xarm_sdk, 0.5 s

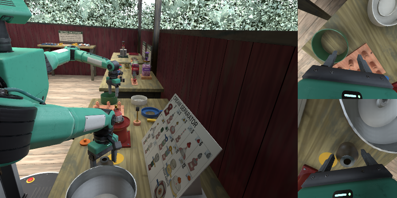R 462 -224 27, 0 -1 -100, -69 -72 0, 87. L 462 468 78, 0 0 -100, 66 -75 0, 67. Base. Camera 532 -791 537, 15 92 -37, 99 -13 6
right.set_servo_cartesian([461.9, -224.2, 27.5, 179.8, -0.3, -44.0])
right.set_gripper_position(675)
left.set_servo_cartesian([461.8, 468.2, 78.3, -179.8, 0.0, 41.1])
left.set_gripper_position(517)
base.move(0.0, 0.0, 0.0)

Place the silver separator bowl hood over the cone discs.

right.set_servo_cartesian([461.7, -225.0, 16.7, 179.8, -0.5, -44.1])
left.set_servo_cartesian([461.5, 468.3, 78.3, -179.7, 0.0, 41.1])
